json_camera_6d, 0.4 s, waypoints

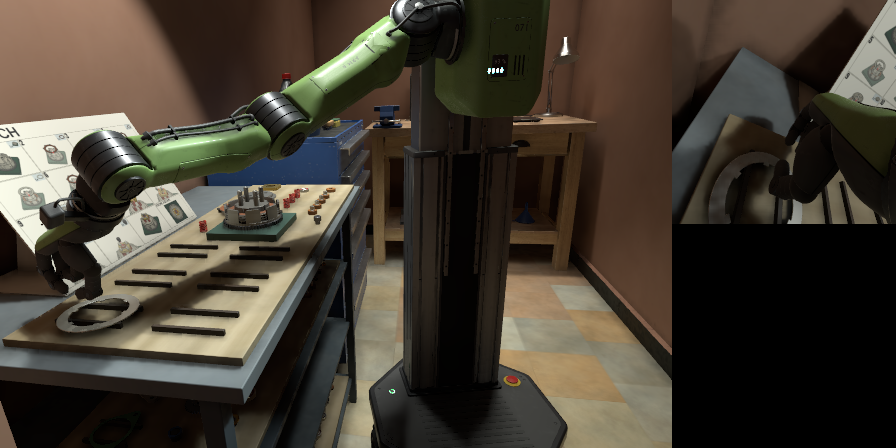R -370 104 598, 0 94 35, -91 -14 38, 12, tips 17 28 106, 17 66 107, 7 43 74, -10 40 66. Base. Camera 1121, -5 -95 -31
{"arm": {"position": [-0.370, 0.104, 0.598], "rotation": [-0.405, 0.315, -0.858, -0.914, -0.144, 0.379], "gripper": 0.012, "thumb": [0.017, 0.028, 0.106], "index": [0.017, 0.066, 0.107], "middle": [0.007, 0.043, 0.074], "ring": [-0.010, 0.040, 0.066]}, "base": [0.000, 0.000, 0.000]}

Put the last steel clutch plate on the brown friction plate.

{"arm": {"position": [-0.368, 0.123, 0.604], "rotation": [-0.391, 0.315, -0.864, -0.920, -0.136, 0.367], "gripper": 0.011, "thumb": [0.017, 0.028, 0.106], "index": [0.017, 0.066, 0.107], "middle": [0.007, 0.043, 0.074], "ring": [-0.010, 0.040, 0.066]}, "base": [0.000, 0.000, 0.000]}
